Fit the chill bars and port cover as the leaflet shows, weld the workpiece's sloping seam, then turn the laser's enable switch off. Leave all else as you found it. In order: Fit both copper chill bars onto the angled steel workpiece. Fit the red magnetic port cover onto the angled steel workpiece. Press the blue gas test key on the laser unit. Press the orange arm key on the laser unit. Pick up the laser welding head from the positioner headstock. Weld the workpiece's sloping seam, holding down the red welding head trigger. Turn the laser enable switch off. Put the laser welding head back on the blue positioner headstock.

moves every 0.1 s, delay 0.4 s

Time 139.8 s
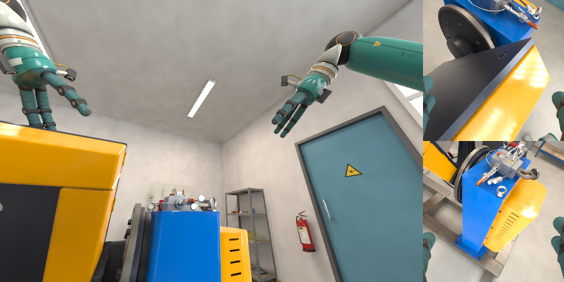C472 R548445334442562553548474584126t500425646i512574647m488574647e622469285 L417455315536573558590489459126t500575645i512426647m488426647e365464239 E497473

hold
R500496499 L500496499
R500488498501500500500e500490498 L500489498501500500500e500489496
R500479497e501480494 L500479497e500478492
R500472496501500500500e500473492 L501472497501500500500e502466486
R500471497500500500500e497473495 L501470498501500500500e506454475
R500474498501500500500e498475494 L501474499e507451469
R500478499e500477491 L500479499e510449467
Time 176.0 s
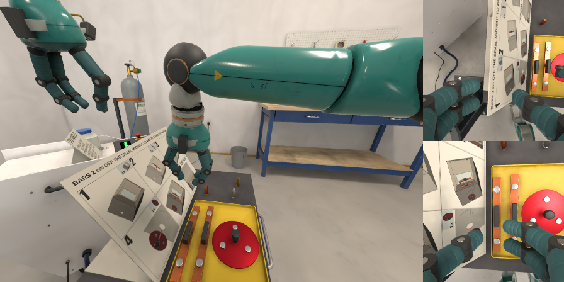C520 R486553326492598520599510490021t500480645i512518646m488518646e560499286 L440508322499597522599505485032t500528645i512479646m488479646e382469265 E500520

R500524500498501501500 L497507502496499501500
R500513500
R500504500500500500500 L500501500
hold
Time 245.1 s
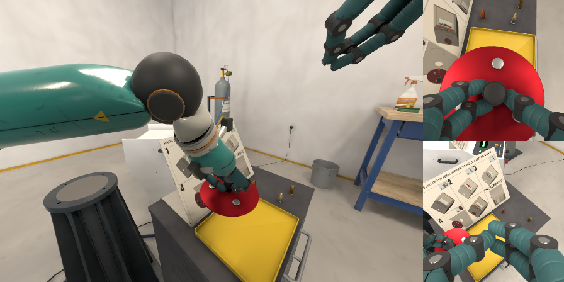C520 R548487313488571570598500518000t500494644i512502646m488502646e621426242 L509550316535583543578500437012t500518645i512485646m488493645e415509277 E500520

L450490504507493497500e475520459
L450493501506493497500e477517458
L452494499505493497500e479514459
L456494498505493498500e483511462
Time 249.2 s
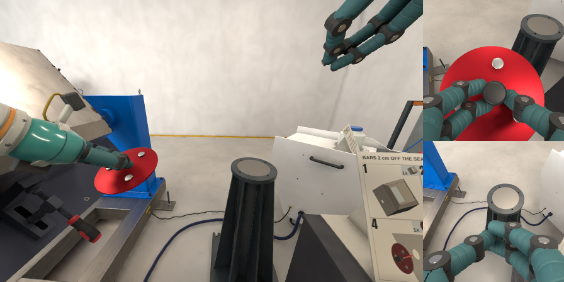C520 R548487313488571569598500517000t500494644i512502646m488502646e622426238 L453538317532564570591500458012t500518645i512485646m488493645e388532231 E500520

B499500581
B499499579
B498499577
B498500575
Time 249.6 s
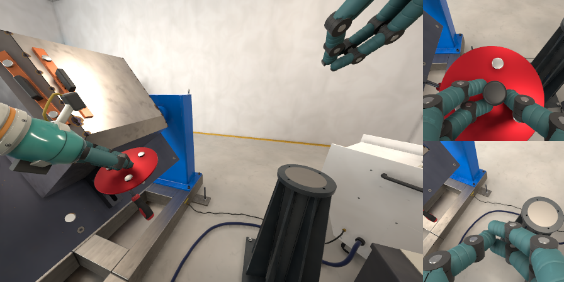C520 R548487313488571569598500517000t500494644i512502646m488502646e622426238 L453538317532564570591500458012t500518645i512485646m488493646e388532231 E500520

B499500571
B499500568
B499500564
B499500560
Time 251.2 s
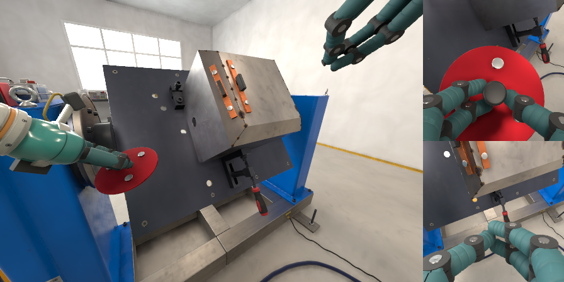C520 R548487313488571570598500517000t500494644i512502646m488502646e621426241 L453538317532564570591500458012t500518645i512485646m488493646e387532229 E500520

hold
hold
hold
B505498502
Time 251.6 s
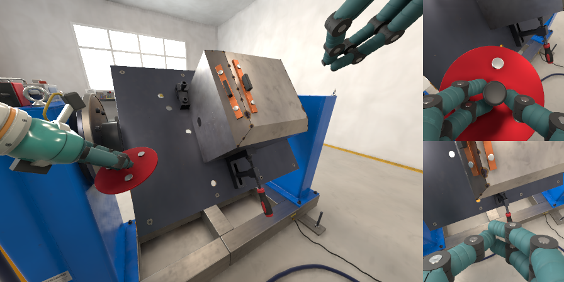C520 R548487313488571570598500517000t500494644i512502646m488502646e621426242 L453537317532564570591500458012t500518645i512485646m488493646e387532228 E500520

B516494505
B529488509
B540483512
B549480515
B555478517
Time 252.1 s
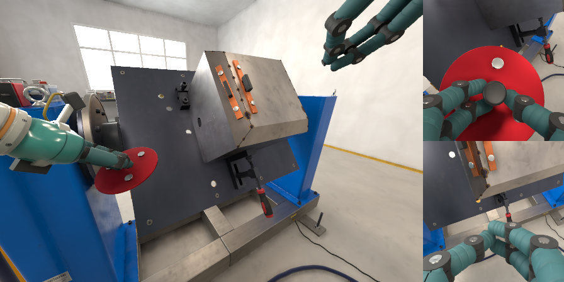C520 R548487313488571570598500517000t500494644i512502646m488502646e621426242 L453537318532564570591500458012t500518645i512485646m488493646e387532228 E500520

B557478517
Li500525487 B555479517
B550480516
B542483513
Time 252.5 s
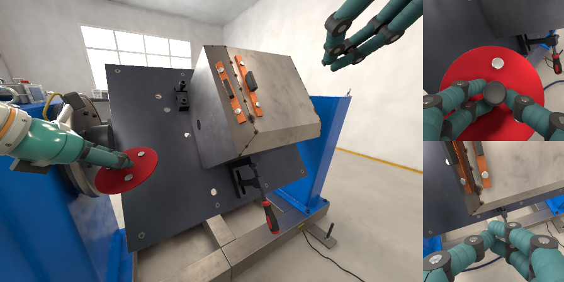C520 R549487313488571570598500517000t500494644i512502646m488502646e620426238 L453537317532564570591500458012t500518645i512485646m488493646e386532226 E500520

B532487510
B519492506
B507497502
hold
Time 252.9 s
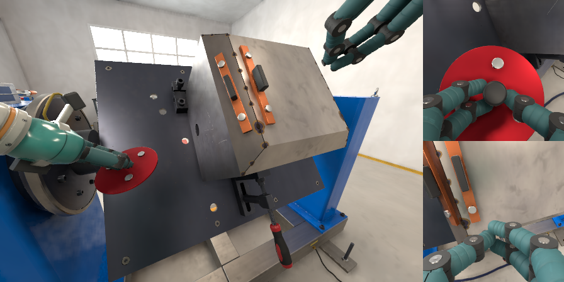C520 R549488313488571569598500517000t500494644i512502646m488502646e620426238 L453538317532564569591500458012t500518645i512485646m488493646e386532225 E500520

hold
hold
hold
hold
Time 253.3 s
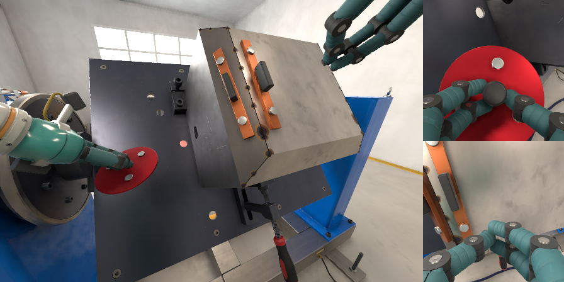C520 R548488313488571569598500517000t500494644i512502646m488502646e621426241 L453538317532564570591500458012t500518645i512485646m488493646e387532227 E500520

hold
R498499499
R490497499499499500500 L501500501499499498500
R479493499498499499500 L503501503498498495500
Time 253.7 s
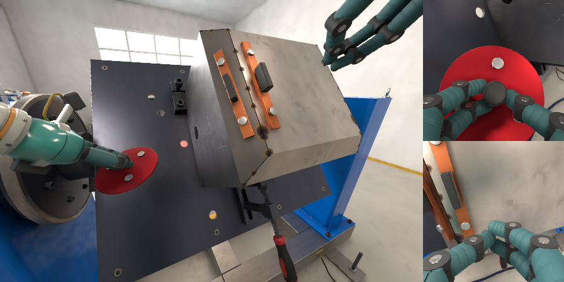C520 R548488313488571570598500517000t500494644i512502646m488502646e621426241 L453538317532564570591500458012t500518645i512485646m488493646e387532227 E500520

R465489498497498499500 L504501505497497492500
R455486498496497499500e463474521 L505501506496496490500
R451484497495497499500e459474520 L505502507496495489500
R451484497495497499500e456477518 L506502507495495488500m500509496
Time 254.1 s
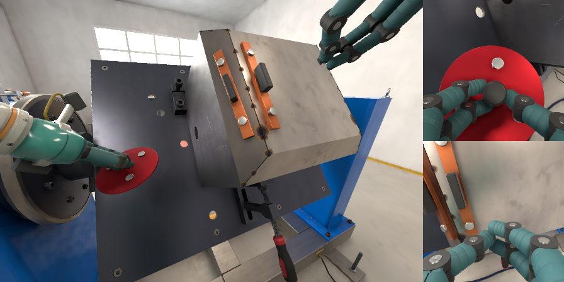C520 R545487313487571569598500518000t500494644i512502646m488502646e620425243 L453538318533564569591498459012t500518645i512485646m488493646e387532228 E500520

R453485498495497499500 L506501506495496488500
R455487499496496499500 L506501506496496489500
R459491500496496498500 L506503506496495489500
R464493502497495497500 L506502506496495489500
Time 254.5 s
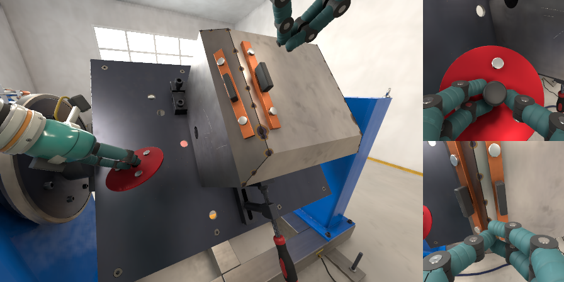C520 R526480312486576564598500522000t500494644i512502646m488502646e605415252 L456539321538563568592482465012t500518645i512485646m488493646e391535229 E500520

R470497504499492494500e469495509 L506502506496496489500
R475502505500489490500 L506502507495496489500
R479505507501487488500 L506501506495495489500
R484508509502487488500 L506502506496495489500
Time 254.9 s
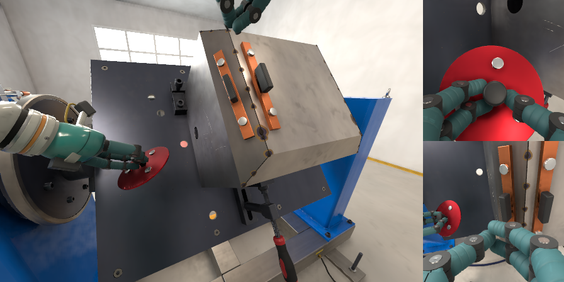C520 R507476311485580558596498528000t500494644i512502646m488502646e587409258 L459540323544561566589464474012t500518645i512485646m488493646e396538229 E500520

R487509510502487488500 L506502506496496489500
R487510511502487488500 L506502506495496489500
R487510511502488489500 L506502506495495489500
R488511510502488488500 L506502506496495489500
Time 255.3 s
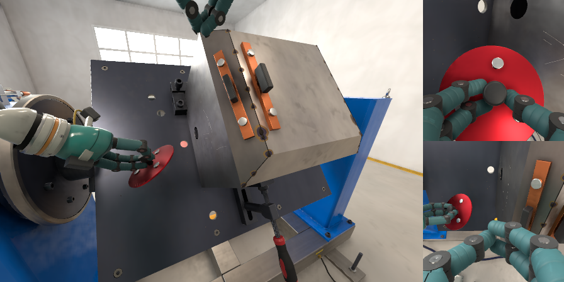C520 R496477314488582555589484543000t500494644i512502646m488502646e574408263 L462540326549558565584448483012t500518645i512485646m488493646e400541230 E500520

R488511510502487488500 L506502507496495489500e515508500
R487511510502487488500 L506502507496496489500e515508500
R487511510502488488500 L506502506496496489500
R487510510502488488500 L506502506495495489500
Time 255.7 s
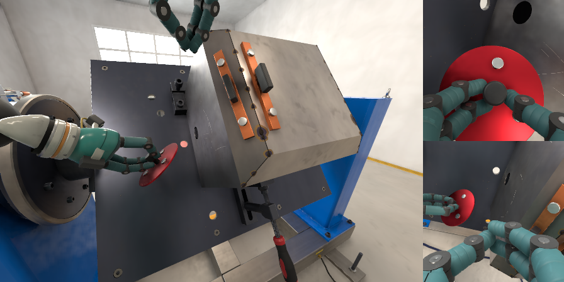C520 R491481319492583556575468558000t500494644i512502646m488502646e565411267 L464541329554554564574433493012t500518645i512485646m488493646e405543230 E500520

R488510510502488488500 L506502506495495488500
R488511510502487488500 L506502506496495489500
R487511510502487488500 L506502506496496489500
R487511510502488488500e479508502 L506502506496496489500
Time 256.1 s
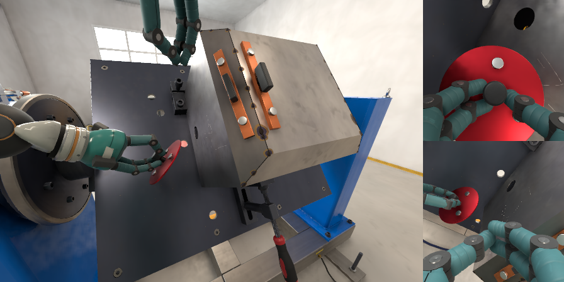C520 R485486323497582557555454569000t500494644i512502646m488502646e556414271 L467542332559549565562422502012t500518645i512485646m488493646e411546230 E500520

R487510510502488488500e479509502 L506502506496495489500
R487510510502487488500e482509502 L506502506495495489500
R488512510501487488500 L506503506495496489500
R488511510501488488500 L507502507496496489500
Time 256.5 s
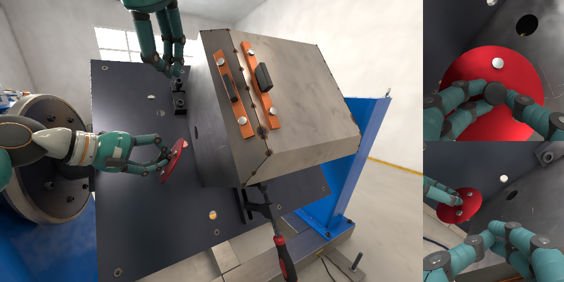C520 R480491328502581559531444576000t500494644i512502646m488502646e548418273 L470543335562543566548413512012t500518645i512485646m488493646e416548230 E500520

R487509510502488488500 L507500507496495489500
R488511510502487488500 L506503506495495489500
R490512510502487488500 L506502506495495489500i500525486m500508497
R492513510502488488500 L506502506496495489500
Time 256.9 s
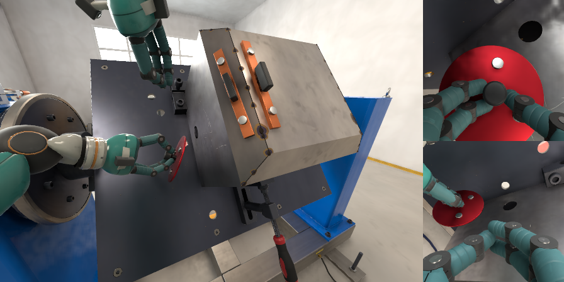C520 R474495332505579561505439579000t500494644i512502646m488502646e539423274 L473544338564537567532407521012t500518645i512485646m488493646e422550230 E500520

R494514510502488488500 L507502506496496489500
R497514510502487488500 L506503506496496488500
R501516510502487488500 L507502506496495488500
R503517510502487489500 L507503506495495489500e519501499
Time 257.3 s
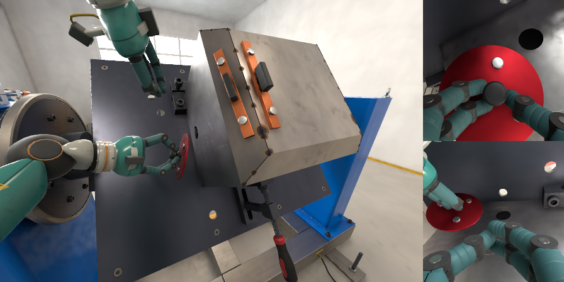C520 R469500337508576565479438576000t500494644i512502646m488502646e531428275 L476544341565531569514406530012t500518645i512485645m488493646e428551230 E500520

R505517510502488489500 L507502506495496490500
R507517510501488488500 L506502506496496490500
R506515509501490490500 L504502504496496491500
R504510506501493493500 L504501503497497493500
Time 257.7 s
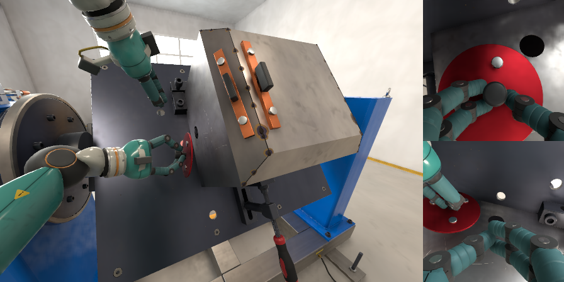C520 R469507341509572568454442567000t500494644i512502646m488502646e527434276 L479545343565525572495407536012t500518645i512485645m488493646e434552230 E500520

R502506502
R500502500500499499500
R500500500
hold
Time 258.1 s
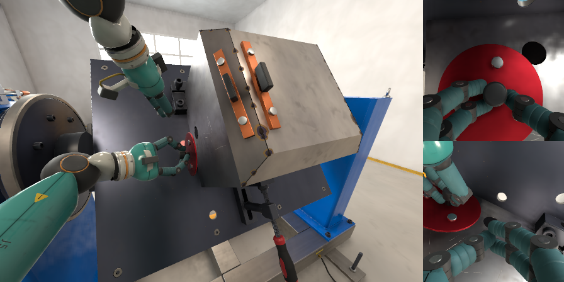C520 R471513346509570571435450557000t500494644i512502646m488502646e527438278 L481546346564520574480411542012t500518645i512485645m488493646e441552230 E500520

L500500501
L498498505500500499500
L496496511
L494493519501500499500
L493491525501500498500
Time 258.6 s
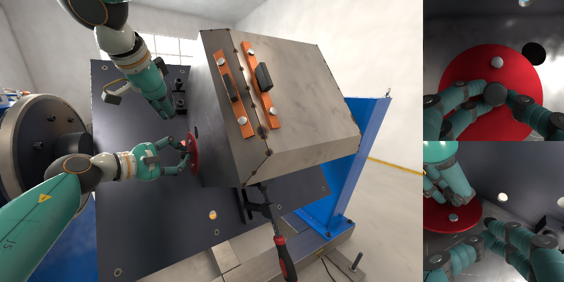C520 R472514346509569571433451556000t500494644i512502646m488502646e527438278 L482546346564520574478412542012t500518645i512485645m488493646e442552230 E500520

L493491526501500498500
L493491526501500498500
L493490526501500498500
L495491525501500498500
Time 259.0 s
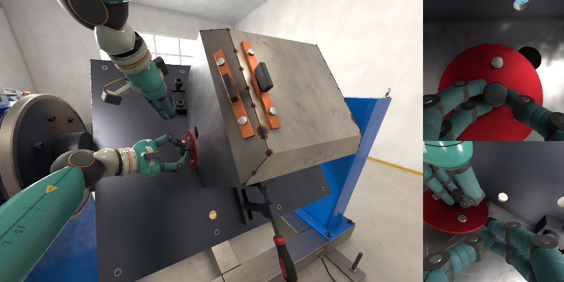C520 R472514346509569571433451556000t500494644i512502646m488502646e527438278 L480545351564519575477412541012t500518645i512485645m488493646e440551234 E500520

L498493522e503488521
L502494520
L504494515
L502496510
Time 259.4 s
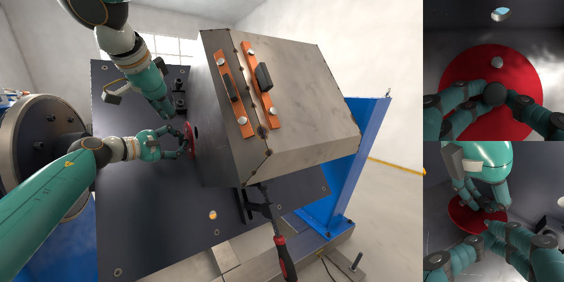C520 R472514346509569571433451556000t500494644i512502646m488502646e527438278 L477541362565516574475412540012t500518645i512485645m488493646e438546245 E500520

L501498505
hold
hold
hold
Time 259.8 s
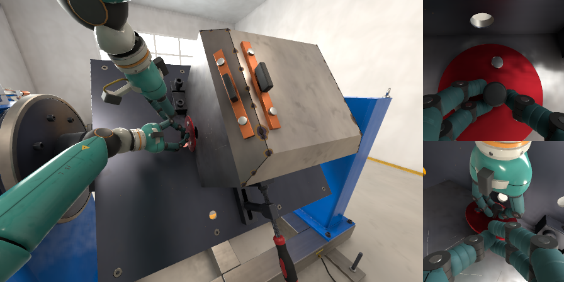C520 R472514346509569571433451556000t500494644i512502646m488502646e527438278 L477538371565515574474412540012t500518645i512485645m488493646e439541254 E500520

L502500501
L505500502m500509496
L506499502
L505499502
L505499502
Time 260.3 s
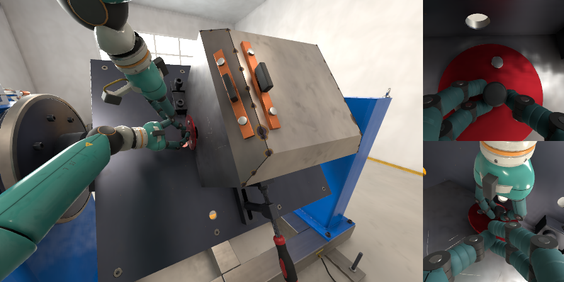C520 R472514346509569571433451556000t500494644i512502646m488502646e527438278 L478538373565515575474412540012t500518645i512485645m488493646e439540255 E500520

L505500502
L505500502
L505500502
L505499502
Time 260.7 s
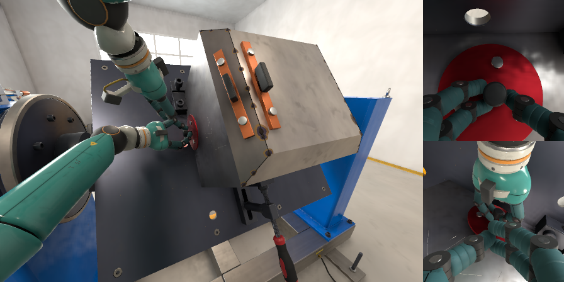C520 R472514346509569571433451556000t500494644i512502646m488502646e527438278 L480538373565515575474412540012t500518645i512485645m488493646e440539256 E500520

L505499502
L505499502
L506499503
L500499500i500524488
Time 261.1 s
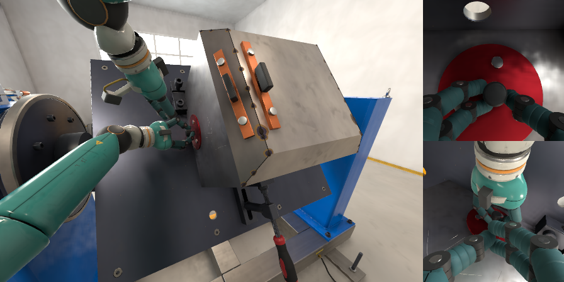C520 R472514346509569571433451556000t500494644i512502646m488502646e527438278 L482538374565515575474412540012t500518645i512485645m488493646e441539257 E500520

hold
L500500500
hold
hold
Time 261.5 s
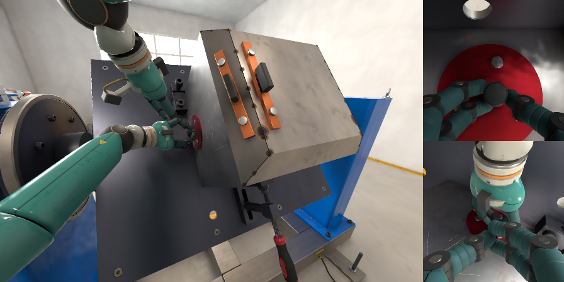C520 R472514346509569571433451556000t500494644i512502646m488502646e527439278 L483538375565515575474412540012t500519645i512486644m488493646e442538257 E500520

hold
R502503505
R504506511
R507510517
R509512522
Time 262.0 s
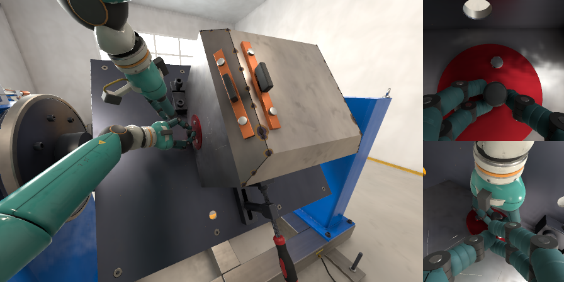C520 R472514346509569571433451556000t500494644i512502646m488502646e527438278 L483538375565515575474412540012t500518645i512485645m488493646e441539257 E500520

R510513524
R509513523 L500499500
R509513522
R509512520
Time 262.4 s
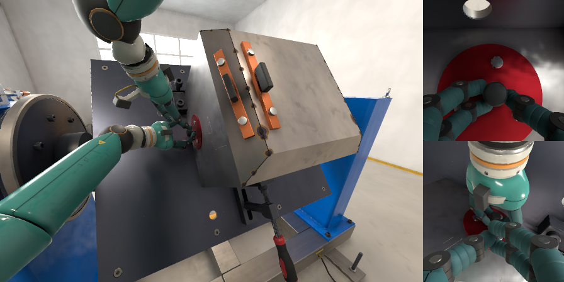C520 R474517352509569571433451556000t500494644i512502646m488502646e527442280 L483538375565515575474412540012t500518645i512485645m488493646e441539257 E500520

R508512518
R506512515
R505510512500499501500
R503507508
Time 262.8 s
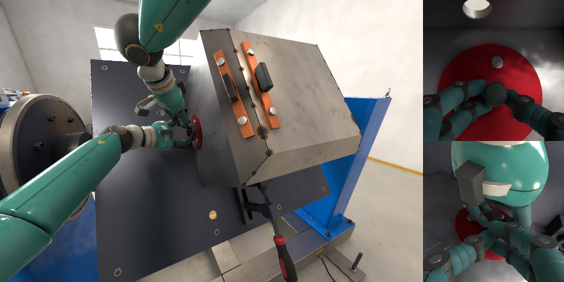C520 R478523362509570571433451556000t500494644i512502646m488502646e529449283 L483538375565515575474412540012t500518645i512485645m488493646e441539257 E500520

R502504504
R500501501
hold
hold
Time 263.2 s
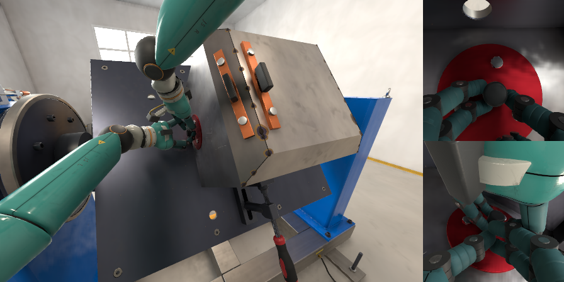C520 R481528368508570571433451556000t500494644i512502646m488502646e529456284 L483538375565515575474412540012t500518645i512485645m488492646e441539257 E500520

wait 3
R500500499
hold
Li500523489m500510496
hold
hold
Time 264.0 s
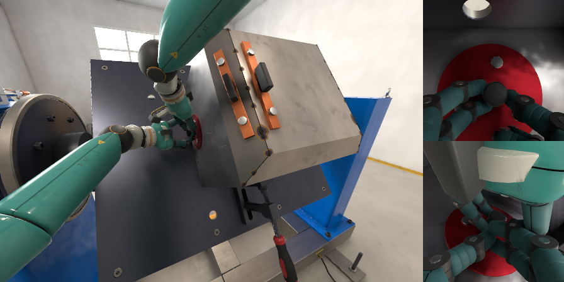C520 R481528369508570571433450556000t500494644i512502646m488502646e530457285 L483538375565515575474412540012t500518645i512485645m488493646e441539257 E500520

R501500501
R503500501
R505500502
R505500502
R505500502
R505500502
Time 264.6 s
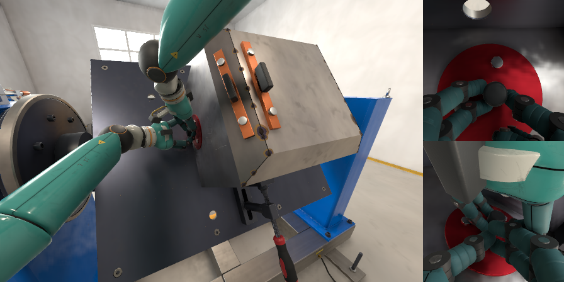C520 R481528369508569571433450556000t500494644i512502646m488502646e530457285 L483538375565515575474412540012t500518645i512485645m488493646e441539257 E500520

R506500502
R506500502
R505500502
R506500503
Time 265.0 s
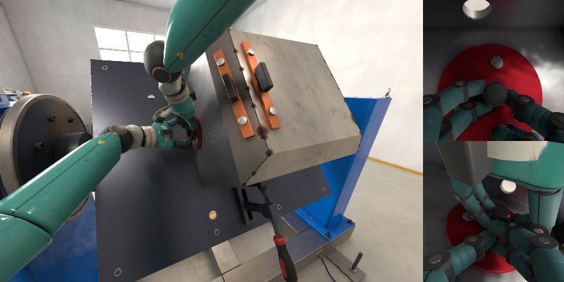C520 R483528370508569571433450556000t500494644i512502646m488502646e531457285 L483538375565515575474412540012t500518645i512485645m488493646e441539257 E500520

R500500500
hold
hold
hold
